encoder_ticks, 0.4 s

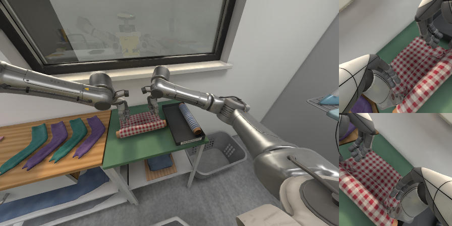R joints 65 38 -50 105 62 -93 56, 652 -71 87, -29 -1 -96, 92 26 -28, 23, tips 15 30 134, 25 69 135, 7 70 135, -11 69 131. L joints 110 50 -114 111 84 -45 79, 642 91 87, -29 -2 -96, -95 15 28, 22, tips 15 -31 134, 25 -70 135, 7 -69 135, -11 -69 131. Torso joints 582. Base. Camera 138 -22 510, 74 -20 -64, -26 -97 0
2790,2481,1477,3244,2757,991,2687,23,15,30,134,25,69,135,7,70,135,-11,69,131,3300,2613,748,3310,2999,1531,2941,22,15,-31,134,25,-70,135,7,-69,135,-11,-69,131,582,0,0,2048

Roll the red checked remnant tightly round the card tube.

2792,2480,1479,3245,2769,980,2690,8,16,45,131,24,61,133,7,66,134,-11,69,132,3301,2613,753,3310,3024,1524,2929,10,17,-43,132,24,-63,134,7,-66,134,-11,-69,131,582,0,0,2048
